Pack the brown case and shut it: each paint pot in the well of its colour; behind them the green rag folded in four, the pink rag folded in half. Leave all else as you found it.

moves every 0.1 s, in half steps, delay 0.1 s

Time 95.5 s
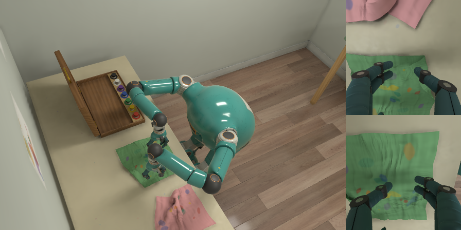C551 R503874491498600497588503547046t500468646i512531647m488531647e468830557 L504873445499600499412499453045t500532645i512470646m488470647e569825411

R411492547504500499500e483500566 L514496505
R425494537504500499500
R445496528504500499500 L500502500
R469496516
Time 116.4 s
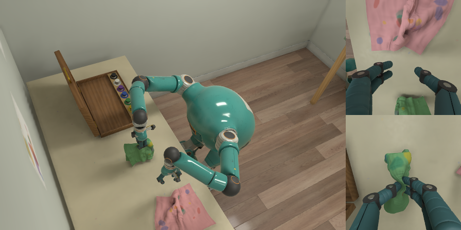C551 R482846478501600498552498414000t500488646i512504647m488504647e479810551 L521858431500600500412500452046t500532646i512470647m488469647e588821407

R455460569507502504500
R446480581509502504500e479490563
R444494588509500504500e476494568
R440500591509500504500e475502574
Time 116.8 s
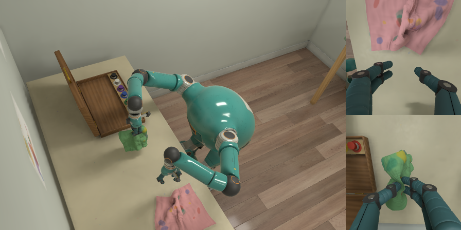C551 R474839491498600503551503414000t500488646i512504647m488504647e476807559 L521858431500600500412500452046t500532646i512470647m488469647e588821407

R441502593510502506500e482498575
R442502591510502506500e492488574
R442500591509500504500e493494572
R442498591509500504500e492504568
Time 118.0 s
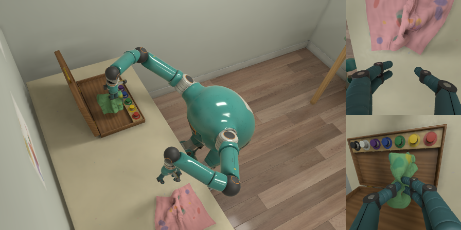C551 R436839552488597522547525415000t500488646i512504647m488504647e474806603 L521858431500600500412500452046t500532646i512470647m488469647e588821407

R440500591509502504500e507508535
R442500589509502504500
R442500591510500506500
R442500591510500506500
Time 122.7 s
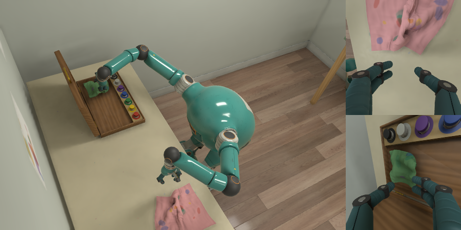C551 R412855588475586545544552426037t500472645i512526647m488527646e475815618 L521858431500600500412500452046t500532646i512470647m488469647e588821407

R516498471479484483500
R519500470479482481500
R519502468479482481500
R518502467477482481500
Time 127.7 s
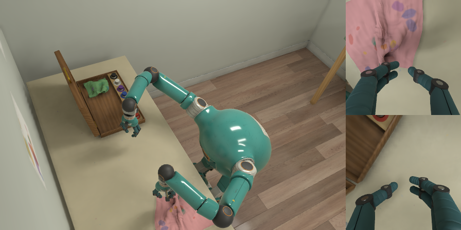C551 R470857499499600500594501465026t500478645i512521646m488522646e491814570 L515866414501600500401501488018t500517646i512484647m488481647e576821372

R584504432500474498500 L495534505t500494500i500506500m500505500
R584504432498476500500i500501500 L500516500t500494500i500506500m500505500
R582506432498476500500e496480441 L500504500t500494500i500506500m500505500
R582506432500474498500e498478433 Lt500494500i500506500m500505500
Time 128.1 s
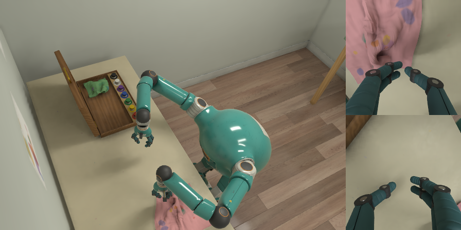C551 R488859483499600500599501484030t500476645i512523646m488523647e489810559 L514872415500600500401500490004t500510646i512491647m488487647e574824372

R582506432500474498500 Li500504499m500505500
R582506432500474498500e492502419 Lm500505500
R580506433500474498500 Lm500505500
R580506431500474498500 Lt500496498i500503499m500502499
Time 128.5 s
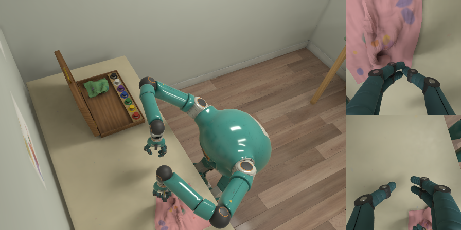C551 R506860468500600500600500504030t500476645i512523646m488523647e488807543 L514872415500600500401500490000t500506646i512495647m488493647e574824372

R582506430498474500500 Lt500494497i500505498m500503498
R582506432498474500500e523488412 Lt500492496i500507497m500504497
R582506432500476500500e532486412 Lt500497499i500503499m500501500
R582506432500476498500e537492410
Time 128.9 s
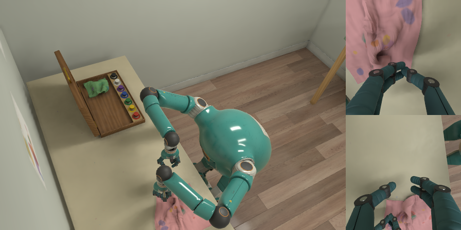C551 R523861453500600500597500523030t500476645i512523646m488523647e491806523 L514872415500600500401500490000t500504645i512496646m488495646e574824372

R582506432500474498500e540500412
R580506433498474500500 Lt500498499i500502499m500500499
R572514441498478500500e536520421 Lm500500499
R558526452500482498500e527532434
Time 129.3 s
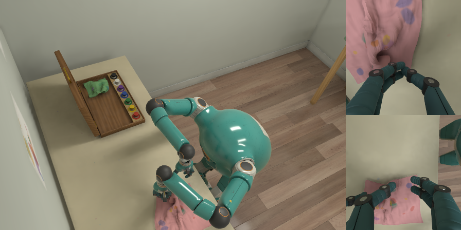C551 R543863437499600500590500543030t500476645i512523646m488523647e502807499 L514872415500600500401500490000t500504645i512496647m488494646e574824372

R537538468500488498500e514534455 Li500503499m500501500
R518542483498494500500e504526476
R507530494498498500500e498514492
R502514500
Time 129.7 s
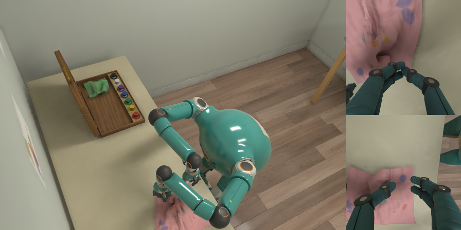C551 R548871432500600500588500548030t500476645i512523646m488523647e504813492 L514872415500600500401500490000t500504645i512496647m488494646e574824372

hold
hold
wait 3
R500502500
hold
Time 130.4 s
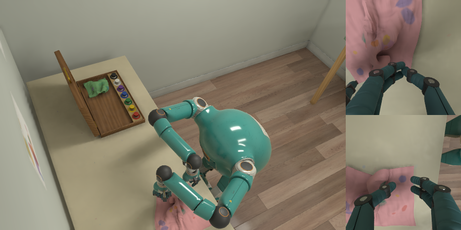C551 R548872432500600500588500548030t500476645i512523646m488523647e503813492 L514872415500600500401500490000t500504645i512496647m488494646e574824372

hold
hold
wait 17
R500514500 L500516500
R500530500 L500534500
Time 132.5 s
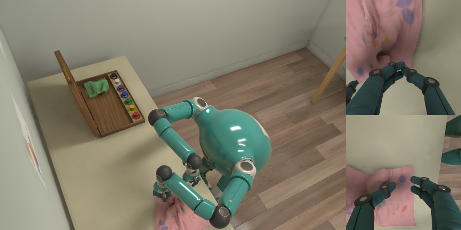C551 R548873432500600500588500548030t500476645i512523646m488523647e503813492 L514873415500600500401500490000t500504645i512496647m488494646e574824372

R500542502 L500544500
R500544502 L500544500
R500540500 L500542500
R500534500e497512497 L500534500
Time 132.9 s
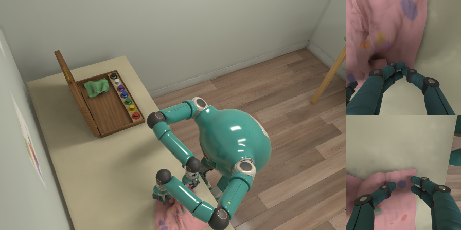C551 R548881432500600500588500548030t500476645i512523646m488523647e502817491 L514882415500600500401500490000t500504645i512496647m488494646e573828371

R500522500 L500522500
R500510500 L500510500
Lt500496498i500505498m500502499
Lt500495498
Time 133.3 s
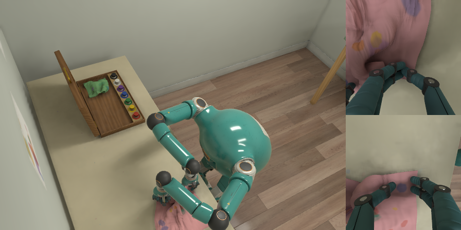C551 R548884432500600500588500548030t500476645i512522646m488522646e502819490 L514885415499600500401499490000t500503645i512497646m488494646e573830371

Lm500502499
Ri500501501
Rm500501501
Rm500502501 L495504497500498498500
L485504491500492498500
L473504484500484500500
L462504479500478500500
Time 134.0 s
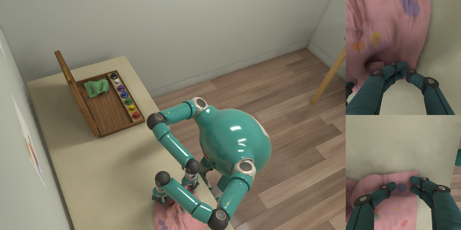C551 R548884432500600500588500548030t500476645i512522646m488522646e501819490 L513885415500600500401500487000t500503644i512497646m488494646e572830371

L456504474500476500500
Rt500501500i500502501 L454504472500474500500
L454504474500474500500e479500516
Rm500503501 L454504474500474500500e478496518
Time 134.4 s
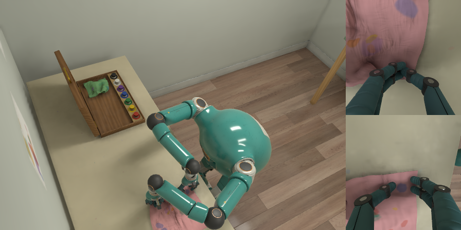C551 R548884432500600500588500548029t500476645i512523646m488522646e501819490 L503885409500600500405500468000t500503644i512497646m488494646e567831375

L459506475500476500500
L467506482500480500500
Rt500500501 L478506487498486500500
L488506493
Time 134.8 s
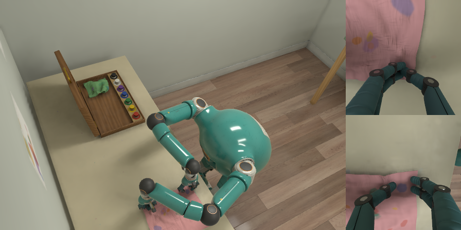C551 R548884432500600500588500548029t500476645i512523646m488523646e501819490 L495885405501600500411501454000t500502644i512497646m488494646e564831377

hold
Ri500502501
Rt500499500
R500500500t500492500i500509501m500510501 L499498496t500499499i500503499m500500499
R500484500t500489500i500512501m500513501 L499482496t500511501i500491501m500491501
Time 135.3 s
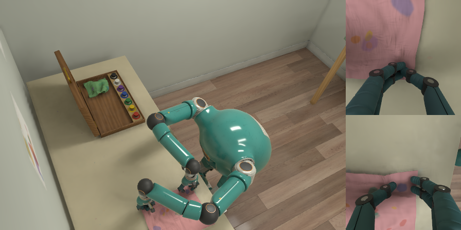C551 R548884432500600500588500548029t500477646i512523647m488523647e502819490 L494885405500600499412500452000t500502644i512497646m488494646e563831378

R493466498i500512500m500513500 L503466497t500519501i500483500m500481501
R481454490t500497499i500504499m500503499 L517454494t500523501i500478500m500478501
R464458480i500499499m500498499 L533458484t500521500i500479500m500482500
R443472469i500497500m500496500e496496507 L552476470m500490500
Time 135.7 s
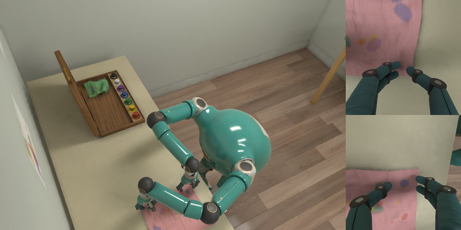C551 R546878431500600500588500548051t500467646i512534647m488535647e502817491 L496879403500600499412500452020t500519645i512483646m488479647e565828378

R426484461m500497500e496504501 L568488460t500507500
R419488456e498508499 L581492455502500500500
R424490461i500499500e500512492 L587494453
R439492470e502506493 L587494453
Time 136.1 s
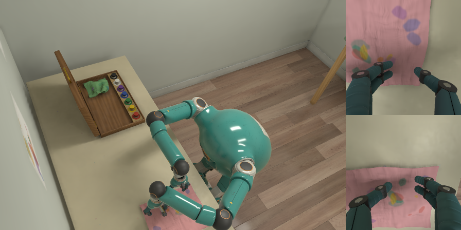C551 R531873423500600500588500548047t500468645i512532647m488531647e501817492 L510875395500600500412500452045t500532645i512470647m488470646e578826369

R459496477 L587492453
R479498489 L587492453
R491498496 L585494454
L584494456
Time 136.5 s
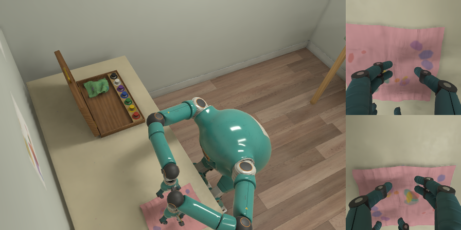C551 R522872419500600500588500548047t500468645i512531647m488531647e501819491 L529873385500600500412500452045t500532645i512469647m488470646e599826362

L573494461
L556494469
L538498480
L522500488
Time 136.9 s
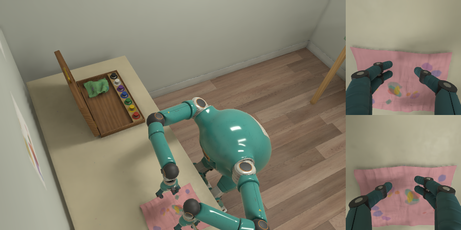C551 R521872419500600500588500548047t500468645i512531647m488531647e501818491 L546872376500600500412500452045t500532645i512469647m488469646e618826360

hold
hold
L500500500
hold
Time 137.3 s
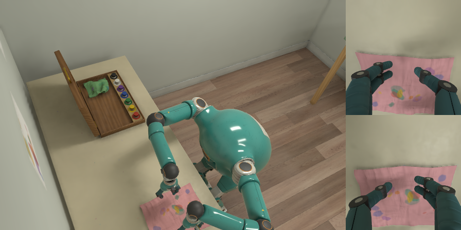C551 R521872419500600500588500548047t500468645i512531647m488531647e501818491 L547872375500600500412500452045t500532645i512469647m488469646e619826360

hold
R502516501 L492514502
R503530503501500498500 L486532503
R501540506 L484544504501500498500
R501542506501500498500 L489546505
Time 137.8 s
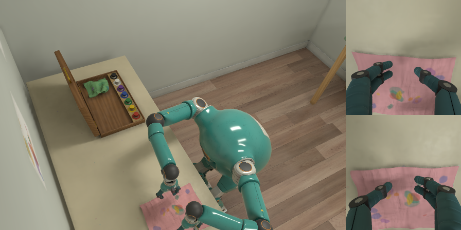C551 R522875419501600500588499548047t500468645i512531647m488531647e501820491 L546875375500600500412500452045t500532645i512469647m488469646e618827360

R501542504 L492542502
R500536502 L496536501e494504500
R502522500 L498522500e498498500
R500510500 L500510500500500500500
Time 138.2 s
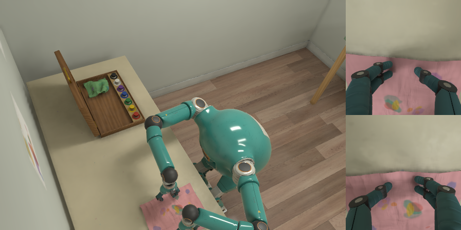C551 R522884420502600501588498548047t500468645i512531647m488531647e499825491 L544885376502600501412502452045t500532645i512469647m488469646e616829359

hold
Rt500501501
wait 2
Rt500505500i500495500m500495500 Lt500496500i500505500m500505500
L500504500
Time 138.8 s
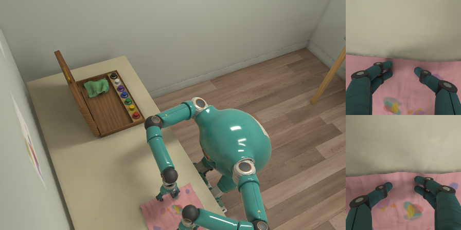C551 R522884420501600500588499548046t500468646i512531647m488531647e499825491 L544885376501600500412501452045t500532645i512469647m488469646e616828359

Rt500505500i500495500m500495500 Lt500496500i500505500m500505500
Rt500505500i500495500m500495500 Lt500496500i500505500m500505500
Rt500505500i500495500m500495500 Lt500496500i500505500m500505500
Rt500505500i500495500m500495500 Lt500496500i500505500m500505500
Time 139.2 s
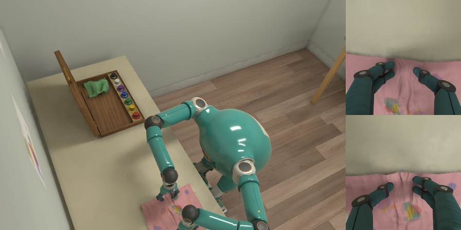C551 R522884420501600500588499548035t500473645i512525647m488525647e499825491 L544885376501600500412501452036t500528645i512475646m488476646e616828359

Rt500505500i500495500m500495500 Lt500496500i500505500m500505500
R500506500t500505500i500495500m500495500 Lt500496500i500505500m500505500
Rt500505500i500495500m500495500 Lt500496500i500505500m500505500
Rt500505500i500495500m500495500 Lt500495500i500505500m500505500
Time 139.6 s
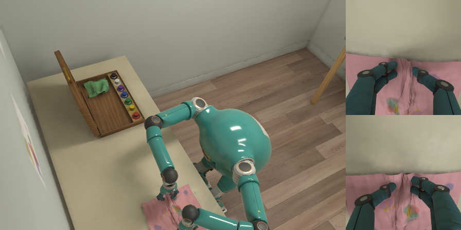C551 R522884420501600500588499548026t500477645i512521647m488520647e499825491 L544885376501600500412501452028t500526645i512480646m488481646e616828359

Rt500504500i500495500m500495500 Li500505500m500505500
Rt500504500i500495500m500495500 Lt500495500i500505500m500505500
Rt500504500i500495500m500495500 Lt500495500i500505500m500505500
Rt500504500i500495500m500495500 Lt500495500i500505500m500505500
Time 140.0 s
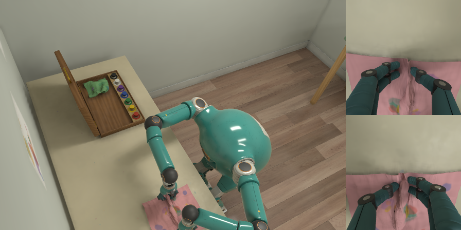C551 R522884420501600500588499548015t500482645i512515646m488514647e499825491 L544885376501600500412501452019t500522645i512486646m488486647e616828359

Rt500504500i500495500m500495500 Lt500495500i500505500m500505500
Rt500504500i500495500m500495500 Lt500495500i500505500m500505500
Rt500504500i500495500m500495500 Lt500495500i500505500m500505500
Rt500499500i500495500m500494500 Lt500495500i500505500m500505500
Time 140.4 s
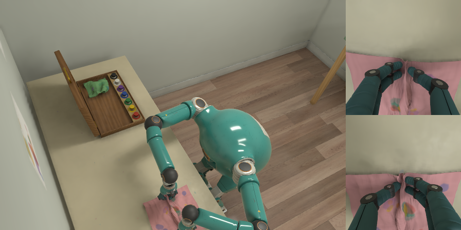C551 R522884420501600500588498548008t500485645i512510647m488510647e499825491 L544885376501600500412501452009t500517646i512491647m488491647e616828359

Ri500494500m500494500 Lt500495500i500505500m500505500
Ri500494499m500498499 Lt500495500i500505500m500505500
Ri500493499 Lt500494500i500505500m500505500
Rt500502499i500498499m500497499 Lt500493499
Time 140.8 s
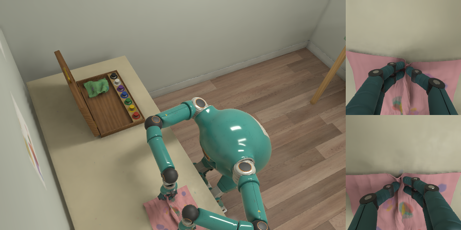C551 R522884420502600500588498548006t500483646i512506647m488506647e499825491 L544885376501600500412501452001t500514646i512495647m488496647e616828359

Rt500505498i500497498m500494498 Lt500494498i500504498m500504498
Rt500506498i500497498m500494498 Lt500490496i500508497m500508497
hold
hold
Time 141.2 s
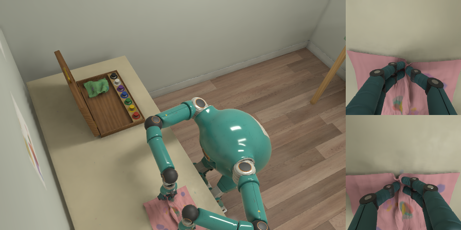C551 R522884420502600500588498548001t500486645i512503646m488504646e499825491 L544885376501600500412501452000t500513647i512496648m488497648e616828359

Lm500507497
hold
R498498500 L502500500
R498484500 L502484500
R498470500 L500470500
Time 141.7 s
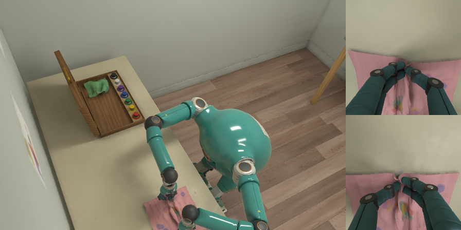C551 R522884420502600501588498548000t500486645i512503646m488503646e499825491 L544884376502600501412502452000t500512647i512497648m488498647e616828359

R500464500e507478502 L500466500
R500472500e508478500 L500474500
Re504488501
R500498500 L500498500
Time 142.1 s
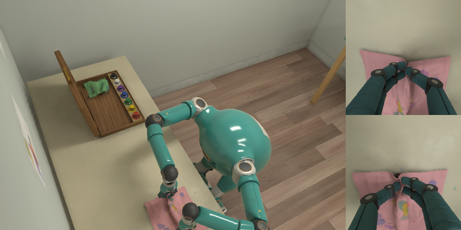C551 R522878420502600501588498548000t500486645i512503646m488503646e500821491 L544879376501600501412502452000t500511646i512498647m488498647e615827359

L500500500
hold
R500492500 L502492500
R500476500 L502476500
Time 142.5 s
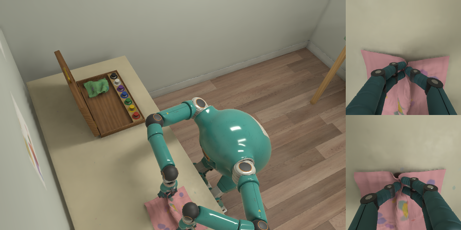C551 R522877420502600501588498548000t500486645i512503646m488503646e500821491 L544878376502600501412502452000t500511646i512498647m488498647e615827359

R498456500 L500456500
R498440500499500502500 L500438500500500502500
R492432502 L496428501499500502500
R485428506499500504500 L488426503497500503500e481476507
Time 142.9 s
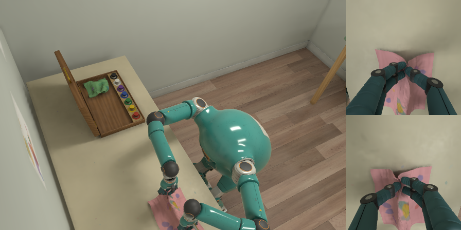C551 R521867420501600500588499548000t500486645i512503646m488503646e501817491 L544867376501600501412501452000t500511646i512498647m488498647e615826360

R471432509498500507500 L473432507495500505500
R454440514494500510500 L456440513496500509500
R440452517494500510500e492472533 L442452516495500512500
R435460520493500512500 L435460518493502512500
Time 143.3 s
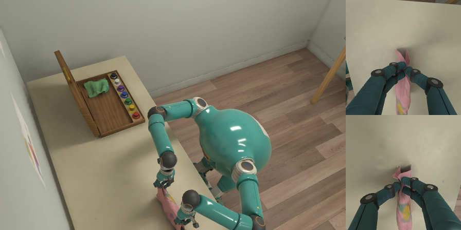C551 R514853422495600497588505548000t500486645i512503646m488503646e502811495 L537853378495600498412495452000t500511646i512498647m488498647e608821362

R431464521493500514500 L431464521493502512500
R431466519493500514500 L429466522493500512500
R431466519493500512500 L431468519493500512500
R431466519493500512500 L431466519493500514500
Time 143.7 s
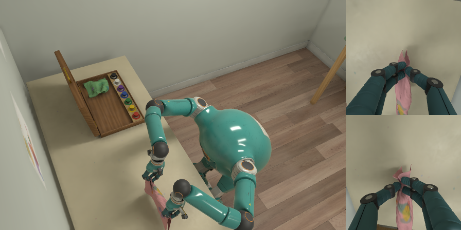C551 R499845427486599492587516547000t500486645i512503646m488503646e499807502 L522845383487599493413485453000t500511646i512498647m488498647e596817365

R431468519493500514500 L431466521493500514500
R435468520495502514500 L435470520493500512500
R444472516494502510500e496488524 L444474516493500512500
R460480512496500507500e499488519 L457480511494500510500
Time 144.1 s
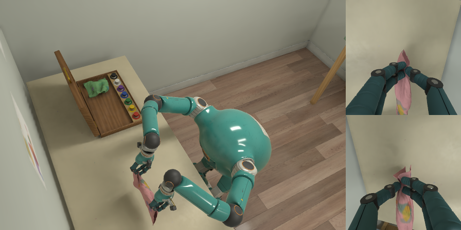C551 R484838431477597488585526545000t500486645i512503646m488503646e497805509 L507838387477597488415474454000t500511646i512498647m488498647e584814371

R475488508497500505500 L475488506
R490496502 Le498490507
hold
hold
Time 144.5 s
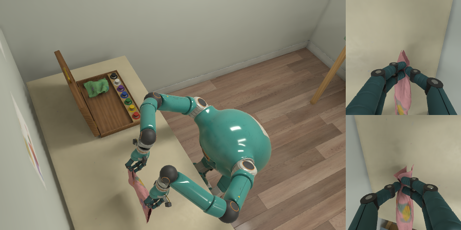C551 R479835433474596486584529545000t500486645i512503646m488503646e497803512 L502836388475596486416471455000t500511646i512498647m488498647e580812374

L500500500
hold
hold
hold
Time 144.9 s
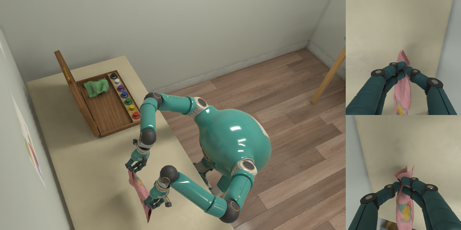C551 R479835433474596486584529545000t500486645i512503646m488503646e497803512 L502836388474596486416471455000t500511646i512498647m488498647e581812374

hold
hold
hold
hold
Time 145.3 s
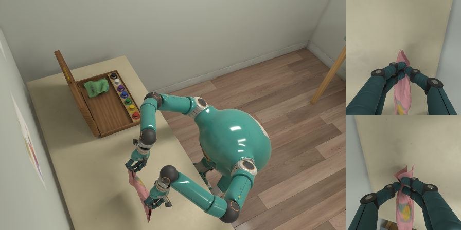C551 R479835432474596486584529545000t500486645i512503646m488503646e497803512 L502836388474596486416471455000t500511646i512498647m488498647e581812374

hold
B500498500
B500495500
B499493500
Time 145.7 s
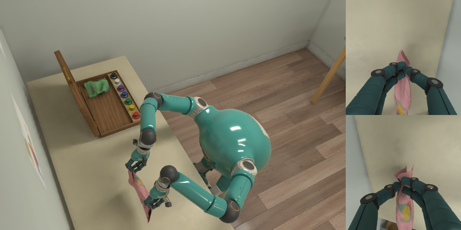C551 R479835433474596486584529545000t500486645i512503646m488503646e497804512 L502836388474596486416471455000t500511646i512498647m488498647e580812374

B499491500
B499489500
B499487500
B499485500
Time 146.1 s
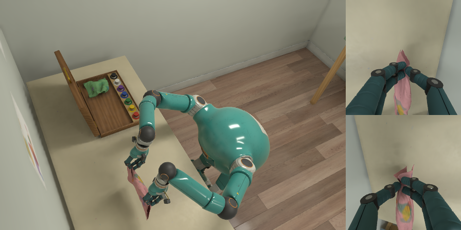C551 R477835437474596486584529545000t500486645i512503646m488503646e495804515 L500836392474596486416471455000t500511646i512498647m488498647e579812377

B499483500
B499481500
B499479500
B499477500
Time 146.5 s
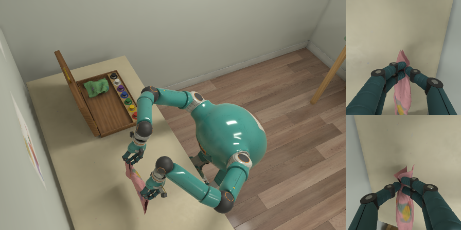C551 R474835444474596486584529545000t500486645i512503646m488503646e492804522 L497836399474596486416471455000t500511646i512498647m488498647e576812384

B498475501
B498474501
B498472500
B498470500
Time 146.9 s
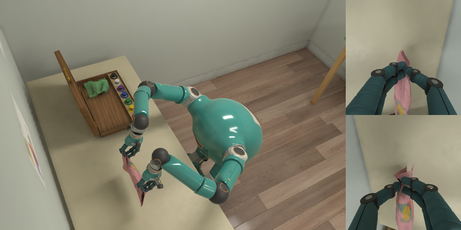C551 R469835455474596486584529545000t500486645i512503646m488503646e486803534 L492836411474596486416471455000t500511646i512498647m488498647e570812397

B498469500
B498468500
B498466500
B498465500
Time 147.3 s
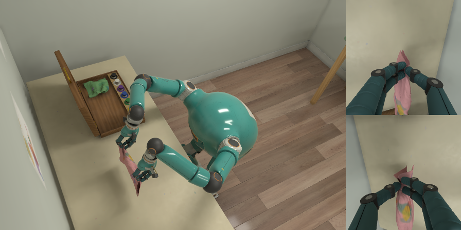C551 R464835466474596486584529545000t500486645i512503646m488503646e482804544 L487836422474596486416471455000t500511646i512498647m488498647e566812406

B498464500
B498463501
B497462501
B497461500
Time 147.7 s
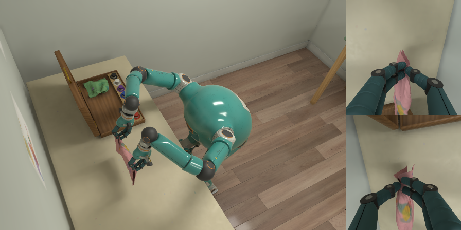C551 R456835482474596486584529545000t500486645i512503646m488503646e473804562 L479836438474596486416471454000t500511646i512498647m488498647e557812424

B497461500
B498460500
B498460500
B497460501
